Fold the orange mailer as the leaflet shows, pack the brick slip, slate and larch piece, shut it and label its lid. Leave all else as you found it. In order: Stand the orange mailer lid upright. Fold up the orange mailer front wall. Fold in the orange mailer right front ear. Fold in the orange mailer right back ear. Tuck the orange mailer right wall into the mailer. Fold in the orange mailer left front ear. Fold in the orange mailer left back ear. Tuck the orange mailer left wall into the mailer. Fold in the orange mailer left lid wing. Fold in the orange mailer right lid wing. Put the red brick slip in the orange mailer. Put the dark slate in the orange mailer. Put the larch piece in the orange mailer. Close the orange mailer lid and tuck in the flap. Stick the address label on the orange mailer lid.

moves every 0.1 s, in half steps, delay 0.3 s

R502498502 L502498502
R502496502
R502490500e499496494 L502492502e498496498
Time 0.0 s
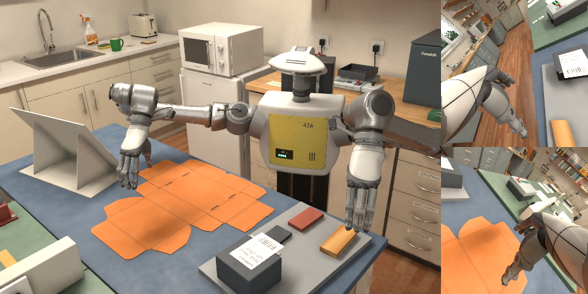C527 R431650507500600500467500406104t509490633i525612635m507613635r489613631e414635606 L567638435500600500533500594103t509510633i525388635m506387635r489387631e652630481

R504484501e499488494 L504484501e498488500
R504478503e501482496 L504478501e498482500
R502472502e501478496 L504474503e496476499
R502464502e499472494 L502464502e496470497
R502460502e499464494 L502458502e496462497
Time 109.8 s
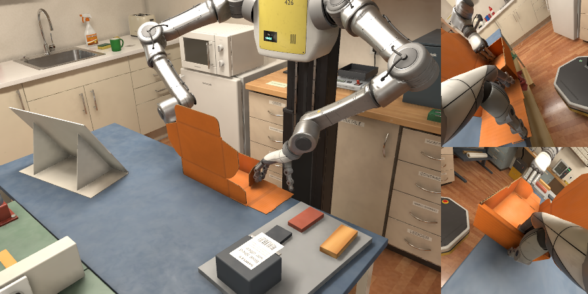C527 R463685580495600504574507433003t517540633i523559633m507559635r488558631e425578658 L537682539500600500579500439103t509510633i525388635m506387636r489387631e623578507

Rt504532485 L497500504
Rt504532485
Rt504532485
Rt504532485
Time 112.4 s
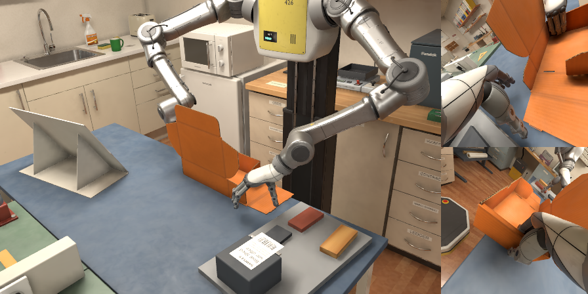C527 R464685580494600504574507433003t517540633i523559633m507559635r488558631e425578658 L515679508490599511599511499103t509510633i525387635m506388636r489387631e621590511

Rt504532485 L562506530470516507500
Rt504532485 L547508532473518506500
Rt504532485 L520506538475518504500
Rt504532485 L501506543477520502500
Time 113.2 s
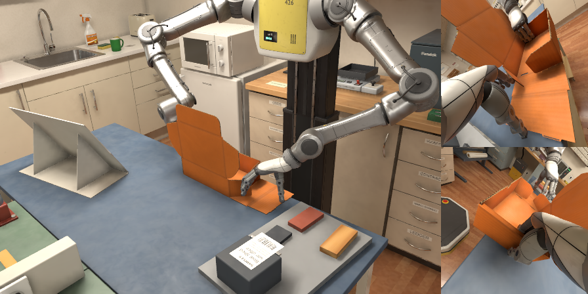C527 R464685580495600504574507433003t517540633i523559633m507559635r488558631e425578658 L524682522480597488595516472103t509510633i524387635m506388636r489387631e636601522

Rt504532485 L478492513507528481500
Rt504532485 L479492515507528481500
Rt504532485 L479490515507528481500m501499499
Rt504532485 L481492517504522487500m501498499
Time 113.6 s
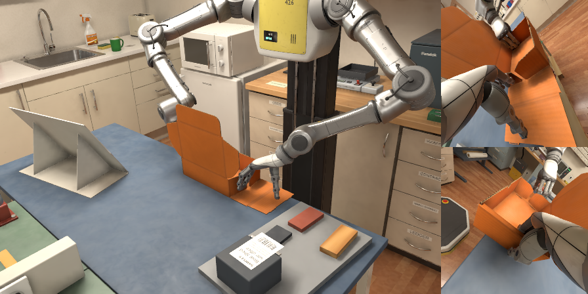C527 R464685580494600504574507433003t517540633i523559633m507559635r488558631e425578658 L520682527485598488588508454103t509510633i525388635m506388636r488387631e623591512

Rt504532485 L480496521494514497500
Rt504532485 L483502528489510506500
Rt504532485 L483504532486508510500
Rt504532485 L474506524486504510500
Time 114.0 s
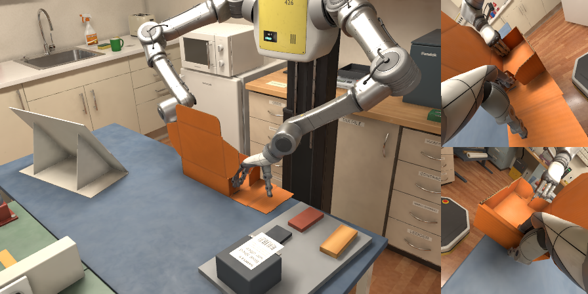C527 R463685580495600504574507433003t517540633i523559633m507559635r488558631e425578658 L517681530494599492579500439103t509510633i525388635m506387635r488388632e609580506

Rt504532485 L459508514490502509500r500498499
Rt504532485 L473502502500500502500
Rt504532485 L516494486514500488500r500498499
Rt504532485 L544488469519498485500r500498500e468402462
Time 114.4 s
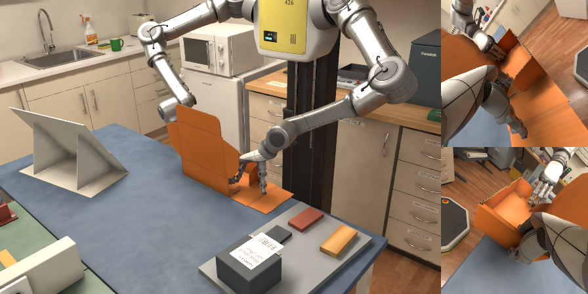C527 R464685580494600504574507433003t517540633i523559633m507559635r488558631e425578658 L512682535487598484577500436103t509510633i525388635m507387635r489388632e610590510

Rt504532485 L540488454511494492500
Rt504532485 L528494452504488501500
Rt504532485 L519498458501482508500r499500500
Rt504532485 L515500468500478514500r499501500
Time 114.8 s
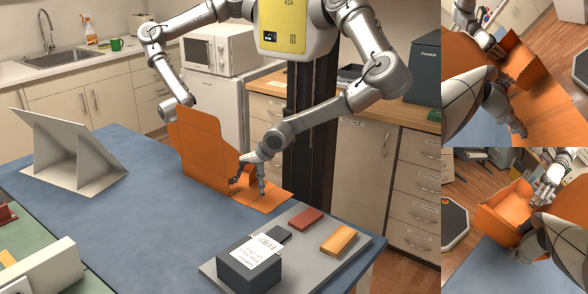C527 R463685580495600504574507433003t517540633i523559633m507559635r488558631e425578658 L515681531492599491577500436103t509510633i525388635m507387635r489386631e606577505

Rt504532485 L515500468499478516500
Rt504532485 L514502476500484514500r500501500
Rt504532485 L506502489
Rt504532485 L500500498500496502500
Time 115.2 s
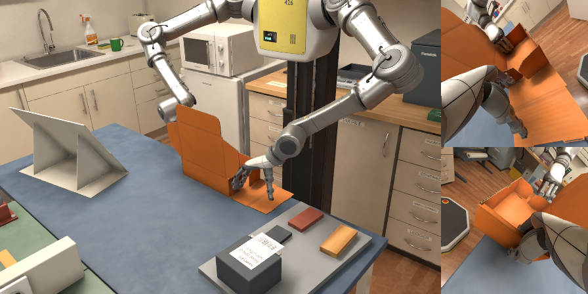C527 R464685580494600504574507433003t517540633i523559633m507559635r488558631e425578658 L518680523487599491584506447103t509510633i525388635m507387635r488386631e618582507

Rt504532485
Rt504532485
Rt504532485
R501514506500502500500t504532485 L519494505504500501500t501495501i500504501m500504501r500504500
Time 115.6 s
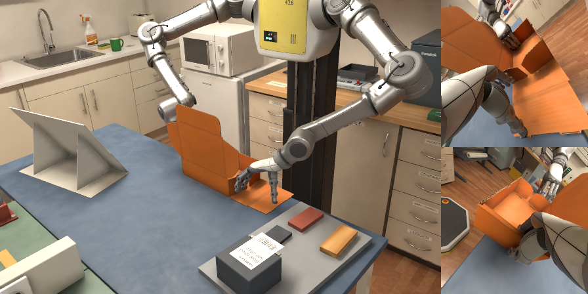C527 R464685580495600504574507433003t517540633i523559633m507559635r488558631e425578658 L519680520483598490587511452103t509510633i525388635m507387635r488387631e621585509

R500504502500506500500t504532485 L555484511512496504500t501493501i500507501m500508501r500508500
R500500500t504532485 L581476513517494505500i500505500m500511500r500506500
Rt504532485r500496498 L590472517521494506500t501496500i500503500m500504500r500506500
R502502502500498500500t504531485i499488495 L590472517521492507500t501497500i500503500m500504500r500504500
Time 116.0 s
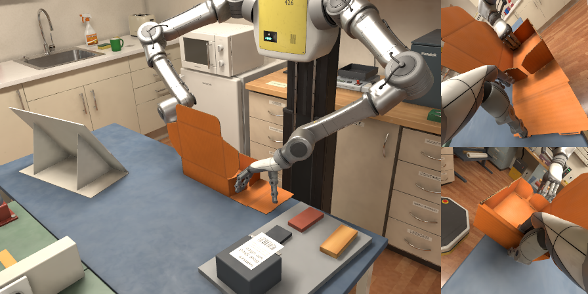C527 R463685580495600504573507432003t517540633i523559633m507559635r488558631e425578659 L522680520482598492587512452101t509507634i525390636m507389635r488389631e626581509

R501502504500496500500t504531485 L590474519521492506500t500501500i499500500m500501500
R503502505500496500500t504531485 L570480517518494503500t500492501i499505501m500504500
R503502505t504531485m499489494 L533488509t500500499i500499500m500501500
R503504505500498500500t504531485 Lt499500500
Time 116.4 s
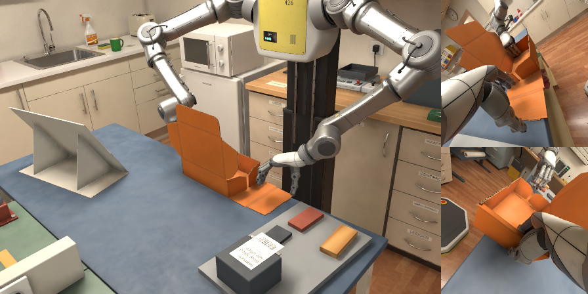C527 R463684580495600505573507432004t517540633i524560633m507559635r488558631e425578658 L541674524477597505589523460088t510501634i525396636m507397636r488396631e633564507

R501510504t504531485 L499498504t500489500i500506500m500504499
R501514504t504531486m498489495 Lt500500499i500499499m500499500
R501518504t504531485r501498499 Lt500501499i500501499m500499500
R501520504t504531485
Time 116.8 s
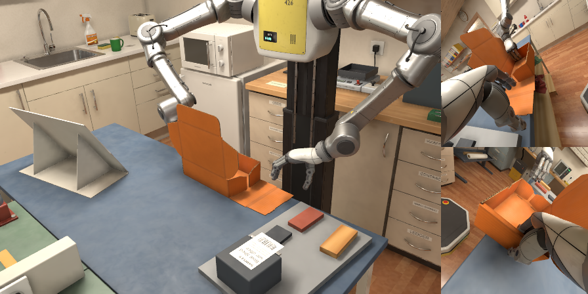C527 R464685580495600504574507433003t517540633i524560633m508559635r488558630e425578658 L547672525476597510589526463087t510501634i525396636m507399636r488397631e633560507

Rt504532485r500497499
Rt504532485r500498499
Rt504532485
Rt504532485
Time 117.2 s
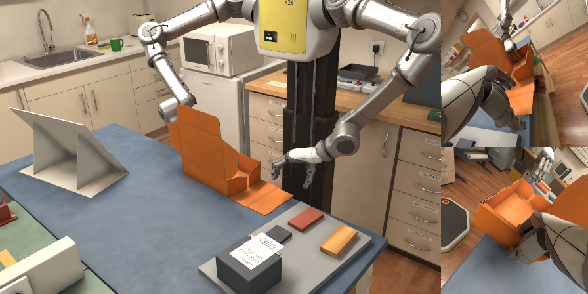C527 R464685580495600504574506433003t517540633i524559633m506558635r489558630e426578658 L548672525476597510589526463085t510499633i525398635m507398635r488397631e632560506

Rt504532485
Rt504532485
Rt504532485 L498500500
Rt504532485
Rt504532485 L498500502
Rt504532485
Rt504532485
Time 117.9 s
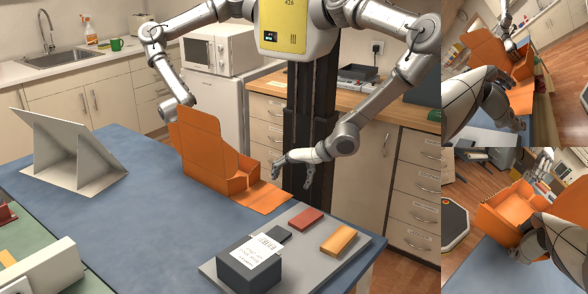C527 R464685580495600504574507433003t517540633i524559633m506558635r489558630e426578658 L548672525476597510589526463085t510500633i525398635m507398635r488397631e632560506

R501518504t504532485
R501508504t504532485
R501500504t504532485
R501500504500496500500t504532485
R501500504500494500500t504532485
R501500504500492502500t504531486
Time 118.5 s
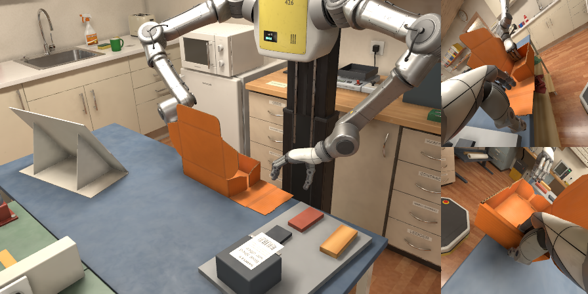C527 R464685580495600504574507433003t517540633i524560633m506559635r489558630e425578658 L547672525477597510589526463085t510500633i525398635m507398635r488397631e632560506

R501500504500492502500t504531485
R501500504500492500500t503531485
R501502504500494500500t503531485
R502506502500496500500t503531486i498486494e504500487
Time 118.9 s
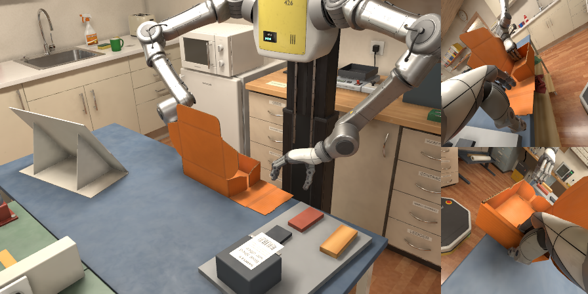C527 R464684580494600504577507437004t517540633i524561634m506559635r489558630e425577657 L547672525477597510589526463085t510500633i525398635m507398635r488397631e633560506

R502510502t503531486
R501516504t503531486r500499500
R499520504t503531485
R499520504t504531485i499488495r500499500
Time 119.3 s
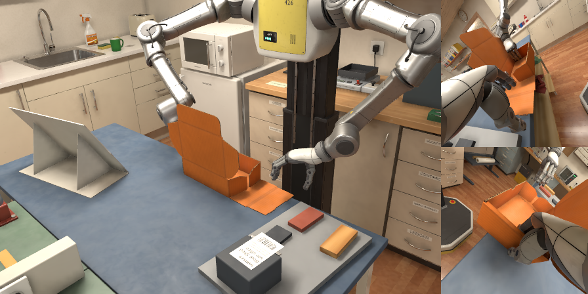C527 R464685580495600504579506439003t517540633i524561633m506558635r489557630e426576655 L547672525477597510589526463085t510500633i525398635m507398635r488397631e632560506

Rt504531485r500498500
Rt504531485
Rt504531485
Rt504531485r500498499 L492498497t500497500i500503500m500502500r500502500
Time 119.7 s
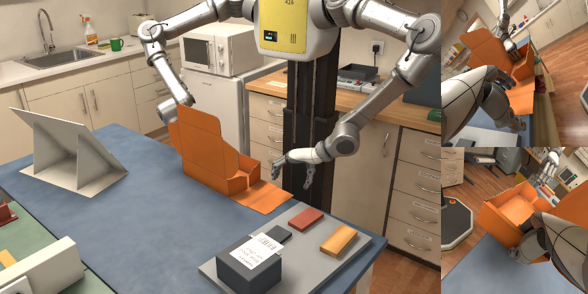C527 R464685580495600504579506439003t517540633i524560633m506558635r489556630e426576655 L547672525476597510589526463085t510500633i525398635m507398635r488397631e632560506

Rt504531485 L465502478496492489500t501493500i500506500m500505500r500506500
Rt504531485 L434504459492486476500t502490500i500509500m500508500r500509500
Rt504532485 L421504451491484468500t502489500i500510500m500510500r500511500
Rt504532485 L420500444491482468500t501494500i500506500m500511500r500511500
Rt504531485 L418502442489480470500t501495500i500506500m500505500r500505500
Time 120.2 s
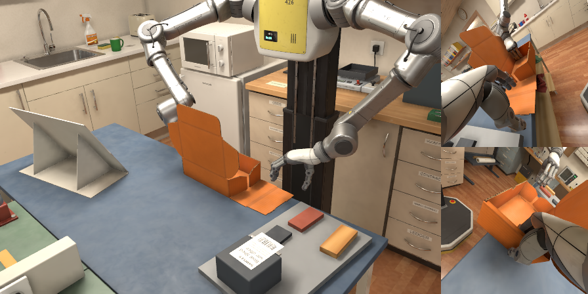C527 R464685580495600504579507439003t517540633i524560633m506558635r489556630e426576655 L543673522481598508592520466077t511495633i525403635m507402635r488401631e632565507

R499518504t504531485 L418508444489482470500t501496501i500505501m500505500r500504500e409526485
R499510504t504532485 L429526452489488470500t500492500i500505500m500501500
R499504504t504532485 L444544460491496470500t500500501i500501500r500501500
R499502504t504531485 L469546477493500481500t500497500i500503500m500502500r500501500
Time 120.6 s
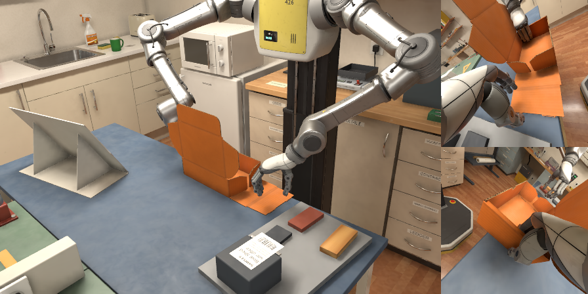C527 R464685580495600504579507439003t517540633i524560633m506558635r489556630e426576655 L527674510504600501597497477058t513487633i525412635m506412635r489412631e619575505

Rt504531486 L493532495t500502500i500499500m500501500
Rt503531486 L511516510
Rt503531486 L517504517
Rt503531486 L521502520
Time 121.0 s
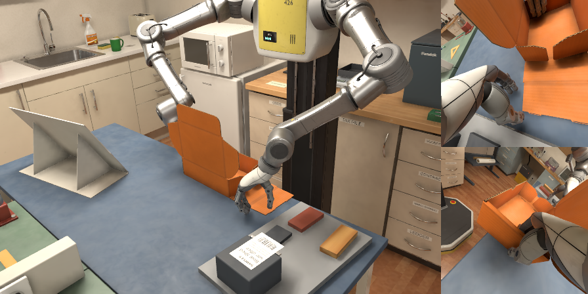C527 R464685580495600504579506439003t517540633i524561633m506558635r489556630e426576655 L518683503521598497596479480052t513483634i525415636m506414635r489413631e604579505

Rt504531486 L521502522
Rt504531486 L521500522
R501506504t504531486r500497499 L519498519i501500500
R502512502t504531486 L510482512
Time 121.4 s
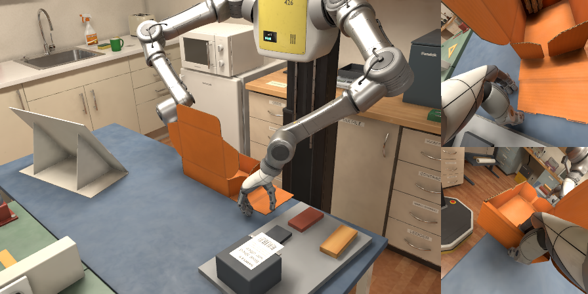C527 R464685580495600504579506439003t517540633i524561633m506558635r489556630e426576655 L521684506520598496596479481053t513484634i524414635m506415635r489414631e607580505

R502518502t504531486 L505468505502500502500t500502500i501498500m500498500r500498500
R501520504t504532485 L519468509504504511500t499505500i501495500m500494500r500495500
Rt504532485 L536478518507506521500t499508500i500492500m500491500r500491500
Rt504532485 L549484522508508528500t498510500i500490500m500490500r500490500
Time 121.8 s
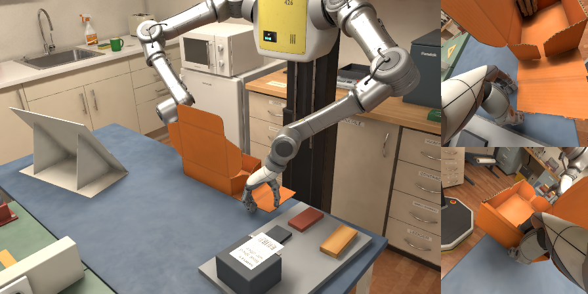C527 R464685580495600504579507440003t517540633i524560633m506558635r489557631e426576655 L524682509520598496596479481053t513484634i525414635m506415635r489414631e612579506

Rt504532485 L551486522507508530500t498511500i499489500m500489500r500489500
Rt504532485 L551486524508508528500
Rt504532485 L548486526510508528500
Rt504532485 L548486526509508530500
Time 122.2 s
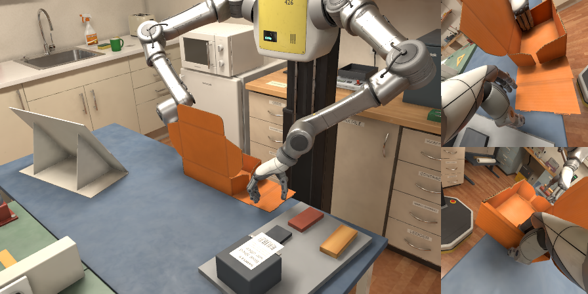C527 R464685580494600503580507440003t517540633i524560633m506558635r489557630e426577655 L531677513504600499597496476072t511493634i525404635m506404636r489404631e627575508

Rt504532485 L545486523508508528500t500501500
Rt504532485 L530490515505504517500
Rt504532485
Rt504532485
